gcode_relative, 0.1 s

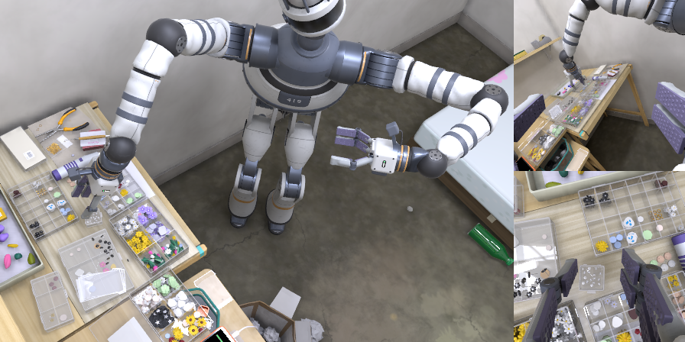R 503 -497 78, 21 -43 -88, -88 -47 2, 53. L 356 89 298, -11 -98 -15, -90 16 -41, 120. Camera 1114 -130 1285, -55 4 -83, -12 98 13

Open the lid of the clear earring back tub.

T1 G91 G1 X0.1 Y2.8 Z0.3 A0.5 B0.1 C0.0 S53.4
